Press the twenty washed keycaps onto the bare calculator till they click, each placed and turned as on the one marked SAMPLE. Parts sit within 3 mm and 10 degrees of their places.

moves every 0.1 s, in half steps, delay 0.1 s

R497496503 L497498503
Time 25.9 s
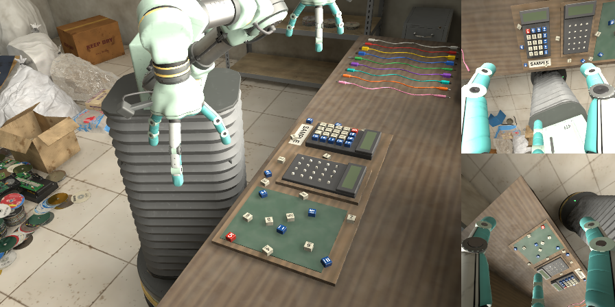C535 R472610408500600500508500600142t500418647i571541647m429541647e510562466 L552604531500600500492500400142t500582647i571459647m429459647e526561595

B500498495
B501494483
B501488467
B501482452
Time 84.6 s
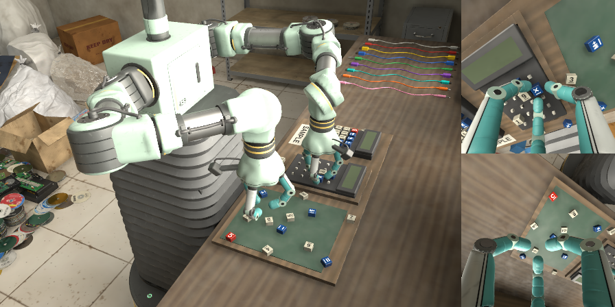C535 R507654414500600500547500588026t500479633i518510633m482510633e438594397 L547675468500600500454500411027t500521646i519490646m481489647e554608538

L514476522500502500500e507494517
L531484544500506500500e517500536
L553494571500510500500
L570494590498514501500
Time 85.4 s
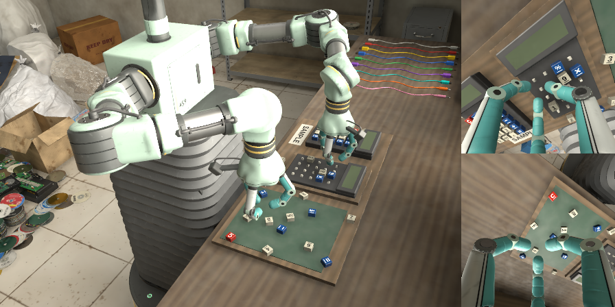C535 R507653414500600500547500588026t500479633i518510633m482510633e438594397 L562672487500600500444500417027t500521646i519489646m481489647e561605560

L582496608500516500500
L580498609500516500500
L582500608500516500500
L582502608502516499500
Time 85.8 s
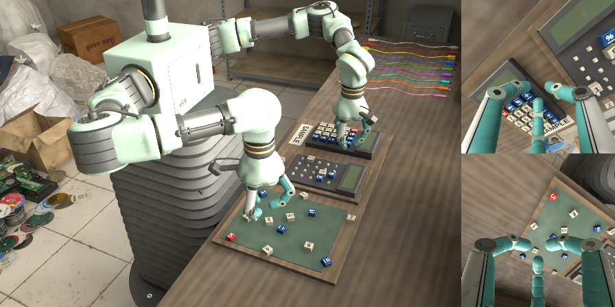C535 R507654414500600500547500588026t500479633i518510633m482510633e438595397 L577672506500600499436499423027t500521646i519489646m481489647e563604576

L582504608502516499500
L582504608500516500500
L582506608500518500500
L576506602500516500500
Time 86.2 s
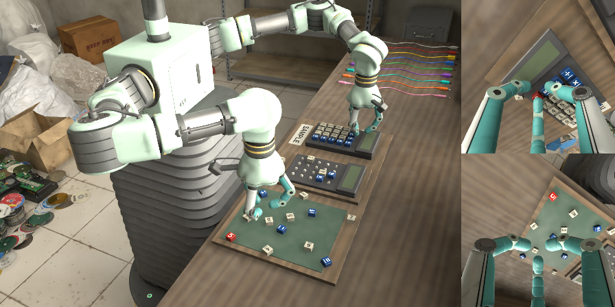C535 R507653414500600500547500588026t500479633i518510633m482510633e438595397 L589673521500600500430499429027t500521646i519489646m481489647e563604588

L555506575500512500500
L530504543
hold
hold
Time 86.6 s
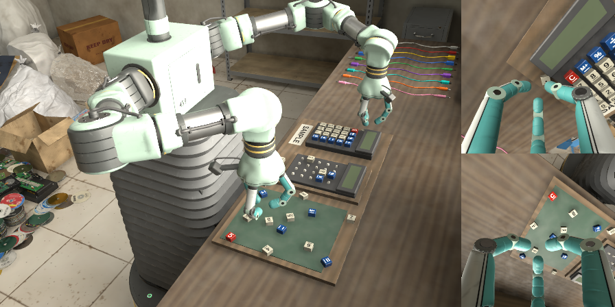C535 R507653415500600500547500588026t500479633i518510633m482510633e438595397 L598674533499600499426499433027t500521646i519489646m481489647e562605593

hold
hold
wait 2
L497498499
L496498497
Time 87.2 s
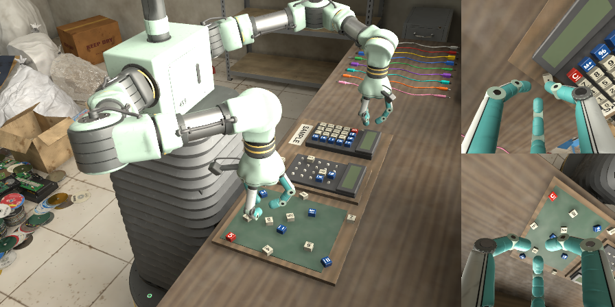C535 R507653414500600500547500588026t500479633i518510633m482510633e438595397 L598674533499600500426499433027t500521646i519489646m481489647e562605593

hold
hold
hold
hold
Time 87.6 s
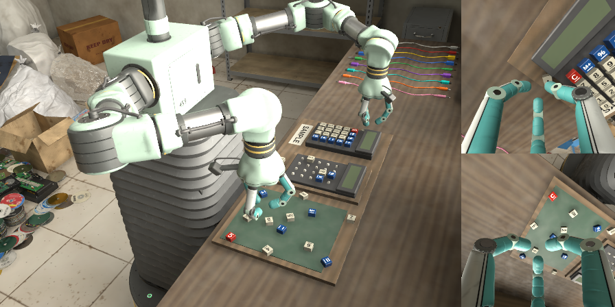C535 R507653414500600500547500588026t500479633i518510633m482510633e438595397 L598674532499600500426499433027t500521646i519489646m481489647e562605593

L498506501502500499500
L498514501501500497500
L498520501
L498518501
L496514502
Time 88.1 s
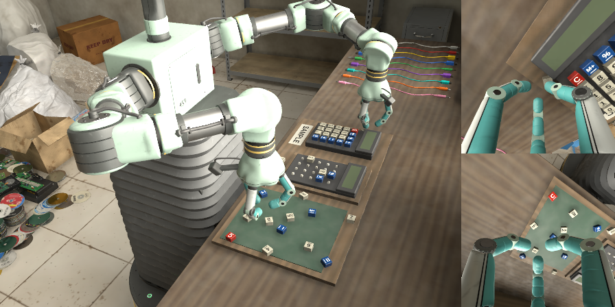C535 R507653414500600500547500588026t500479633i518510633m482510633e438595397 L598677532501600500426500433027t500521646i519489646m481489647e563606593

L496508502
hold
L499500503
L502498504
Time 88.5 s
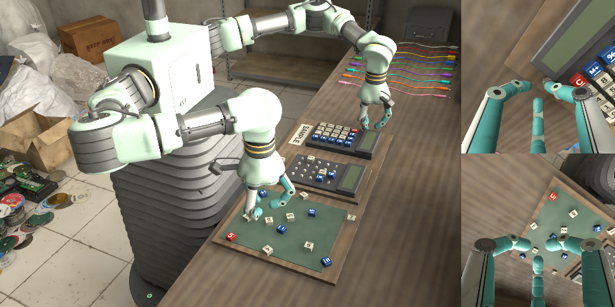C535 R507653414500600500547500588026t500479633i518510633m482510633e438595397 L598679532501600500426500433027t500521646i519489646m481489647e563607593

L504498507
L508498510
L508498511
L508496511
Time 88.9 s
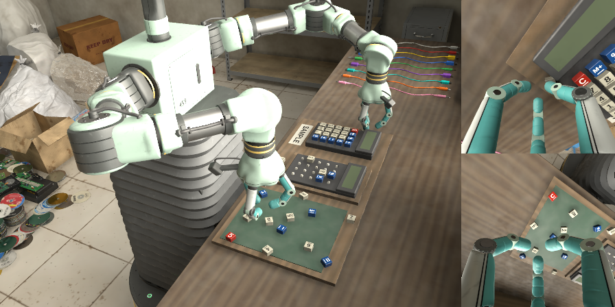C535 R507653414500600500547500588026t500479633i518510633m482510633e438595397 L599679533500600500425500433027t500521646i519489646m481489647e563607593

L508496511
hold
L503494505
L499480503
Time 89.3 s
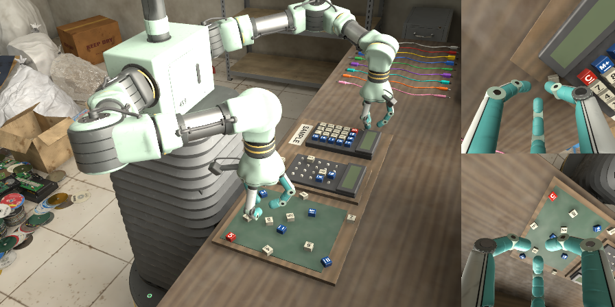C535 R507653414500600500547500588026t500479633i518510633m482510633e438595397 L600678535500600500426500433027t500521646i519489646m481489647e563607594

L498466501
L498468501
hold
L498490501
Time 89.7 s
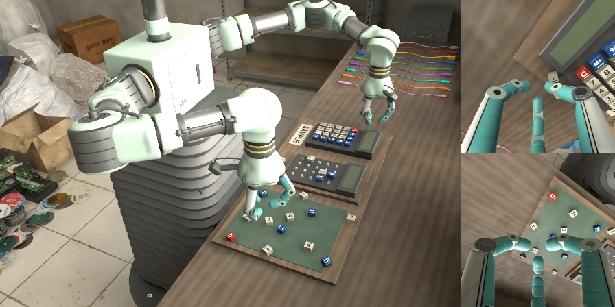C535 R507653414500600500547500588026t500479633i518510633m482510633e438595397 L601674535501600500426500433027t500521646i519489646m481489647e562605594

hold
hold
hold
L491508496
L485518493501500502500
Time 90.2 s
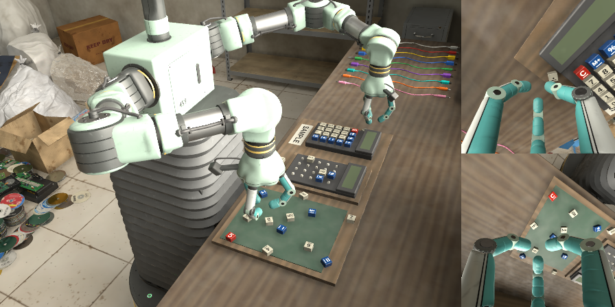C535 R507653414500600500547500588026t500479633i518510633m482510633e438595397 L600674534501600500426500433027t500521646i519489646m481489647e562605594

L484524491
L487522493
L494516497
L496510500
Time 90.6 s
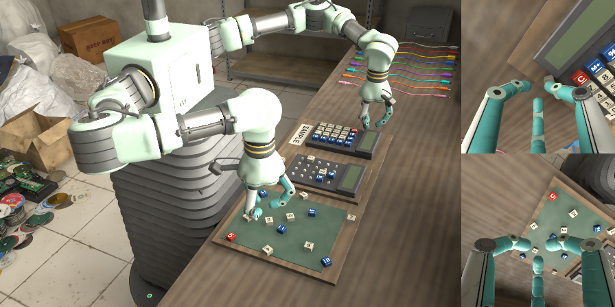C535 R507653414500600500547500588026t500479633i518510633m482510633e438595397 L599678533500600501425500433027t500521646i519489646m481489647e563607593

L498504501
hold
L500500504t500501501
L504500507
L505500509
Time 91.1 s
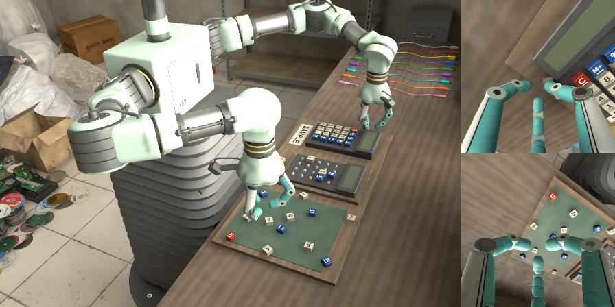C535 R506653414500600500547500588026t500479633i518510633m482510633e438595397 L598679533500600500425500433027t500521646i519489646m481489647e563607593

L508500510
L508502510
L508502510
L505502509t500501501
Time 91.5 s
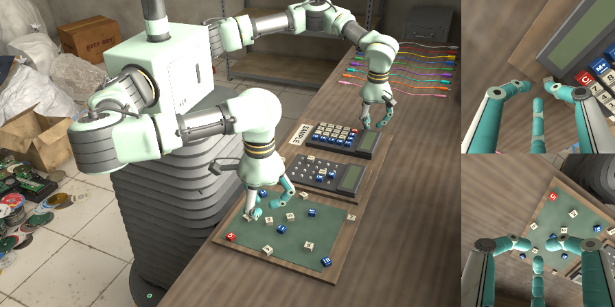C535 R507653414500600500547500588026t500479633i518510633m482510633e438595397 L600679534500600500426500433027t500521646i519489646m481489647e563607593

L502498508
L501484506
L500468504
L498466501
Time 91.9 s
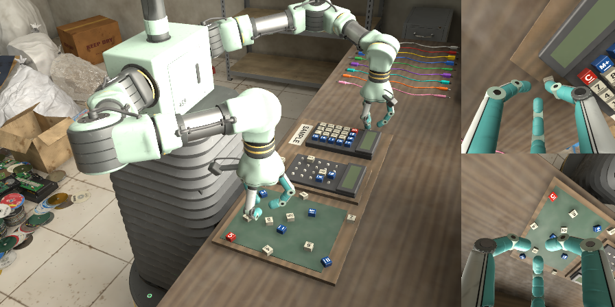C535 R507654414500600500547500588026t500479633i518510633m482510633e438595397 L601677535499600500426500433028t500522647i519489646m481489647e563607593

Lt500499499
hold
hold
hold
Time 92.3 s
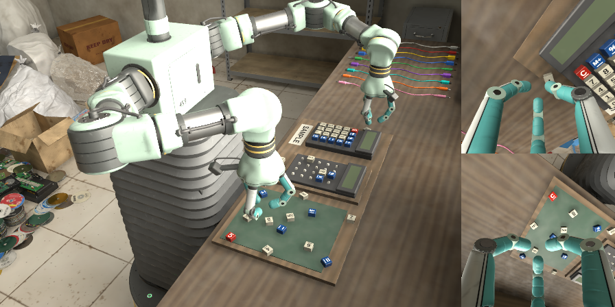C535 R507653414500600500547500588026t500479633i518510633m482510633e438595397 L600674535500600501426500433027t500521646i519489646m481489647e562605593

hold
L499486503499500498500
L496476502497504499500
L493478499497520499500
L488492495500538500500
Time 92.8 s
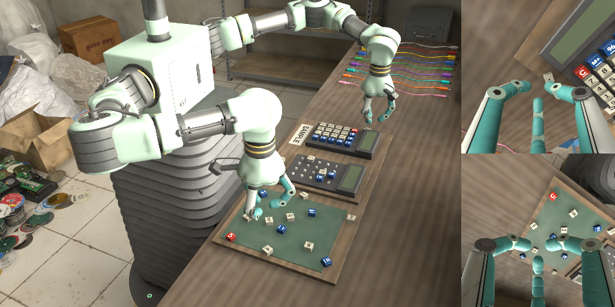C535 R507653414500600500547500588026t500479633i518510633m482510633e438595397 L600672535500600500424500435027t500521646i519489646m481489647e562604594

L484506491500562500500
L482514487500580500500
L479516486500592500500
L477516487500592500500
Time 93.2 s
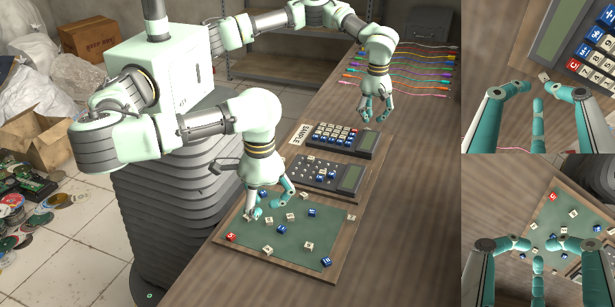C535 R507653414500600500547500588026t500479633i518510633m482510633e438595397 L598674533500600500405500470027t500521646i519489646m481489647e562604593

L482512492500568500500
L489508497
L496504500
hold
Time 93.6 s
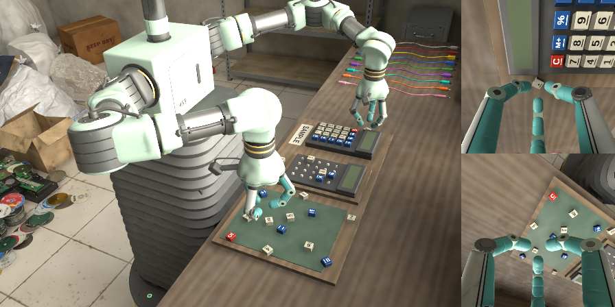C535 R507653414500600500547500588026t500479633i518510633m482510633e438595397 L596676532500600500400500499027t500521646i519489646m481489647e562604593

L498500501
hold
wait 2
L496504502
L496512500499498498500
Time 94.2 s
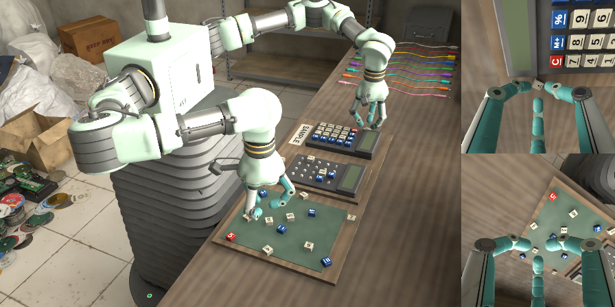C535 R507653414500600500547500588026t500479633i518510633m482510633e438595397 L596676531500600500400500499027t500521646i519489646m481489647e562604593

L496518500
L496520500
L498518501
L498514501
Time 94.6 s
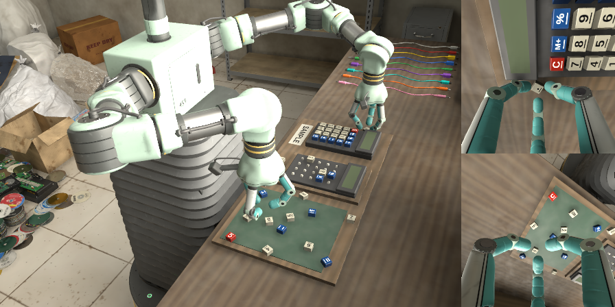C535 R507653414500600500547500588026t500479633i518510633m482510633e438595397 L596679531501600499400501498027t500521646i518489646m481489647e563606593

hold
Li502501501
hold
Lt500496500i500503501m504502500
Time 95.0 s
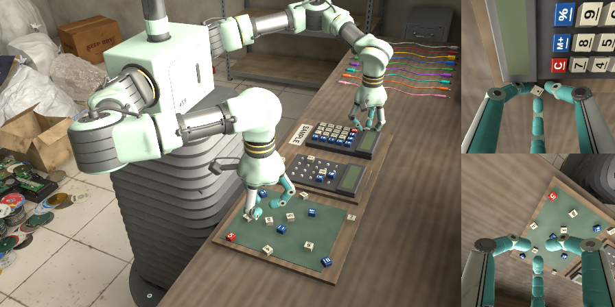C535 R507653414500600500547500588026t500479633i518510633m482510633e438595397 L596681532501600499400501498026t500521646i517488646m481489647e563607593

Li498504501
Lt500496500i497504500m504502500
Lt500496500i496504500m505503500
Lt500498499i498503498m503502498
